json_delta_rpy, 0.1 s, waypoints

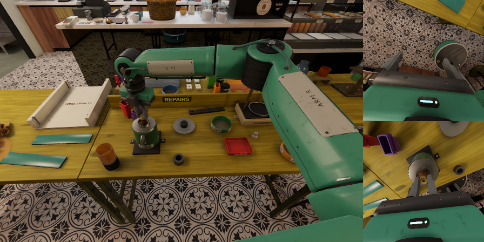R 614 61 164, -1 0 -100, -45 -89 1, 20. L 380 570 274, 0 0 -100, 0 -100 0, 110. Base. Head -10 44. Camera 137 -11 577, 71 -13 -70, -17 -99 0

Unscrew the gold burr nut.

{"right": {"position": {"x": -0.9, "y": 1.9, "z": 5.7}, "rotation": {"roll": 0.8, "pitch": -0.5, "yaw": 39.9}, "grip": 0.00}, "left": {"position": {"x": -1.2, "y": -0.1, "z": -0.2}, "rotation": {"roll": 0.1, "pitch": -0.1, "yaw": 0.0}}, "base": {"forward": 0.0, "left": -0.1, "turn_left": 0.0}, "head": {"pan": 0.1, "tilt": 0.0}}
